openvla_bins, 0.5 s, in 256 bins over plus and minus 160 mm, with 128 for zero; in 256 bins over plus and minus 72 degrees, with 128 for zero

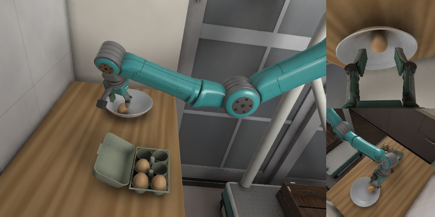R -160 -29 818, -5 49 87, -94 -33 12, 51. Camera 528, 12 -82 -55

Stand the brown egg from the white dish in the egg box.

126 146 150 128 129 128 134
